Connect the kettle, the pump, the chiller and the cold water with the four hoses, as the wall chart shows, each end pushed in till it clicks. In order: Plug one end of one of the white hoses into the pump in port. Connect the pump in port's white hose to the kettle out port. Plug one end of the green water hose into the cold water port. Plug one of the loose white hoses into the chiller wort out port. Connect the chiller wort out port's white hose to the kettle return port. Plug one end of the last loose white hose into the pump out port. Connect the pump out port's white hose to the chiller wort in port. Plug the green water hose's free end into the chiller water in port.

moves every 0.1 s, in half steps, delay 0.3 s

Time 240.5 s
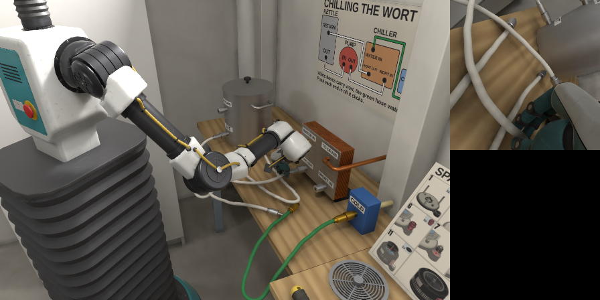C530 R545662489529593521452495588003t517537625i525554626m506556627r490543556l478542551e482604412

R496494499t498484501i499516500m500514499r500498507l500499505
R491476496500502500500t499484501i499513499m500512501
R489460492t500493500i500504499m500504500r500499503l500500502
R490448490500508500500t500499500r500500502
R489444492500516500500
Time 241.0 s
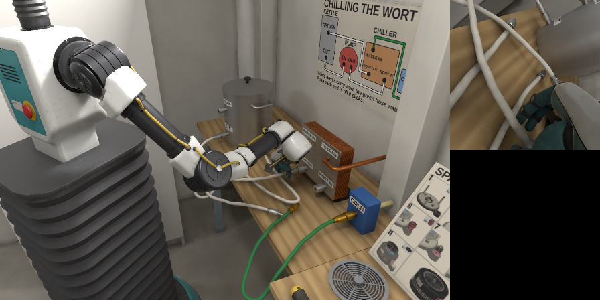C530 R545660488528594521453495588033t515523625i524571626m506571625r490540564l478540557e482604411

R492446494500520500500i500499500l501500501
R493454495500522500500
R497464498500520500500l500500501
R497472498500514500500
R497482500500508500500
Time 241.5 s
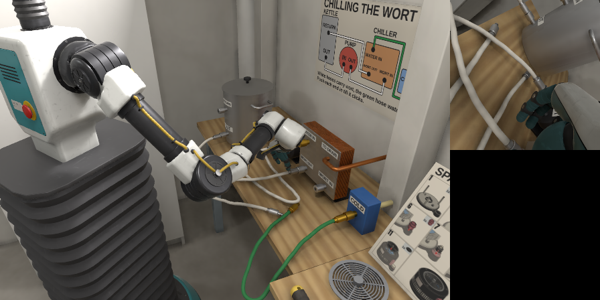C530 R543647486531594516467495594034t515522625i524571625m506572625r490540566l479539559e482601401

hold
hold
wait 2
R494502484500510500500t500501500
R487508466500520500500t501508498i499497499m500497499r500500499l501500499
R481512450499528502500t500503500i500497500m500497500l501500500
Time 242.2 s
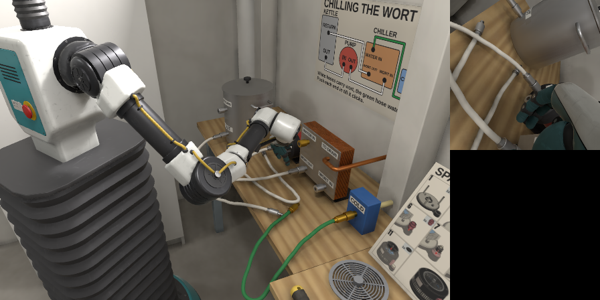C530 R543644486532594514472495596034t515522625i524571625m506572625r490540566l478539559e482601399

R480514445500534503500t501510498i500496499m500496499l500500499
R478516441500536503500t501517496i499492499m500493498r500500497l500500498
R478516441500536503500t500502500i500499500m500499500r500501500l500500501
R480516442500536503500t499492502i500502501m500502501r500500501
R481518440500538503500
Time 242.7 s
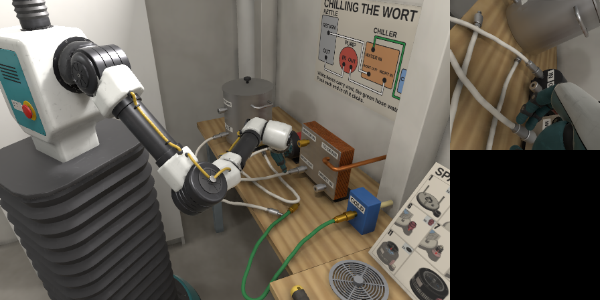C530 R539648475532594507494495600022t516530623i524567624m506568624r490540565l479539559e478596383

R480518442500538503500m500502501
R479516443500536503500
R480516445500536503500t500499500
R484514450499532502500
R487512459500526500500
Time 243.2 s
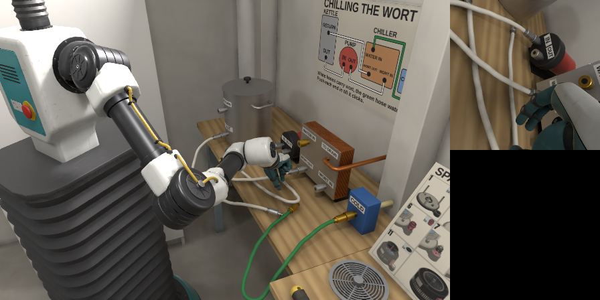C530 R534653458530595497527494596027t515526624i523568625m506568625r490540566l479539560e473589369

R489508470500520500500
R494504484500512500500
hold
R499498502
hold
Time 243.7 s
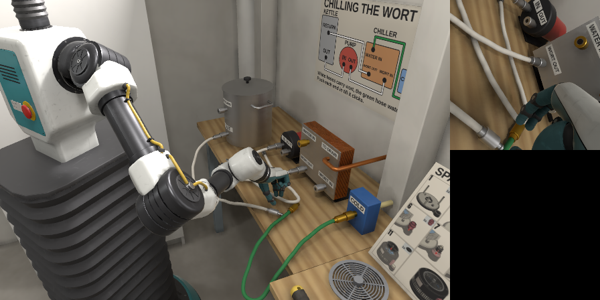C530 R531656447528596491550494587027t515526624i523568625m506569625r490540566l479539560e469586363

hold
R499498502
R500500503
hold
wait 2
R493520510499498502500
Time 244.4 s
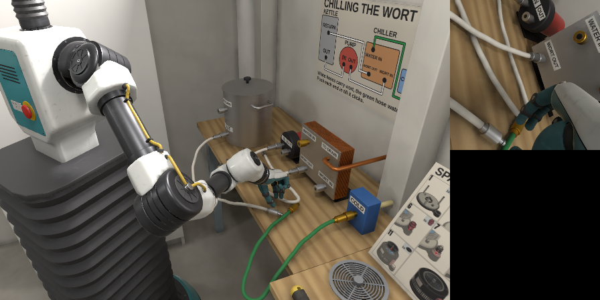C530 R531657446528596490550494586027t515526624i523568625m506569625r490540566l479539560e469586363

R486542517499496502500
R486550517
R494544513500496500500
R501538506
R504530501
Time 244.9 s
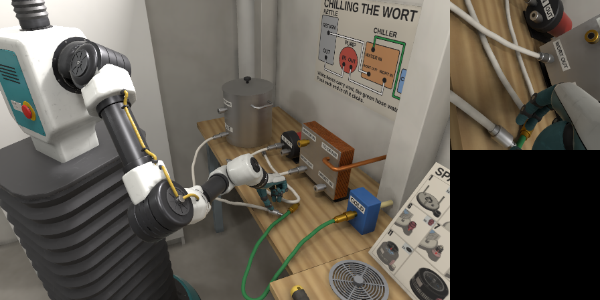C530 R529664448527596490549495587027t515526624i523568625m506569625r490540566l479539560e461597368

R506514499
hold
hold
R499498502t500505500i500496500m500495500
hold
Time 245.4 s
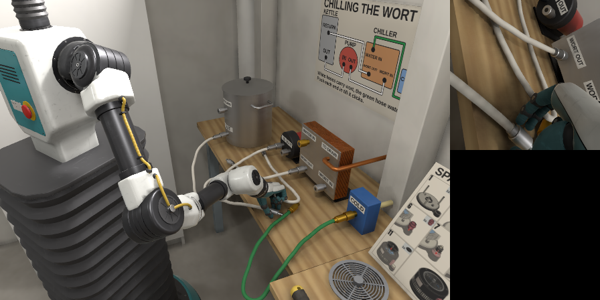C530 R530670449527596491548495588027t515526624i523568625m506569625r490540566l479539560e458602372

Rt500505500i500496500m500495500
Rt500504500i500495500m500495500
Rt500505500m500495500
Rt500499500i500495500m500500499
Rt501506498i500497499m500497498
Rt502517494i499493497m500492496r500501498l500500498
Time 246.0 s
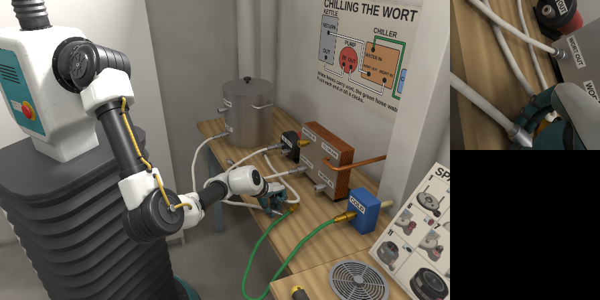C530 R530670449527596491548495588017t515530625i523563626m506563626r490540566l479539560e458602372

Rt503527490i498489495m499488495r500500497
Rt503527489i498487495m499487494r500500497l501500497
Rm499487495r500500497
Rr500500497l501501498
Rr500500497l500500498
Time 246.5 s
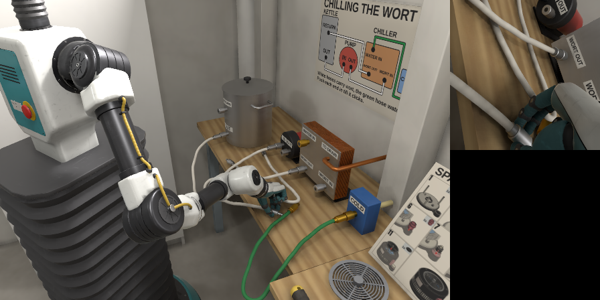C530 R530670449527596491548495588014t515532624i523561625m506561625r490540564l479539558e458602372

Rr500500497l500500498
hold
R498496503r500501497l500501498
R493478507
R488458511501500498500
R483446520503500495500t502526490r499501499l500501498
R479442527505500493500
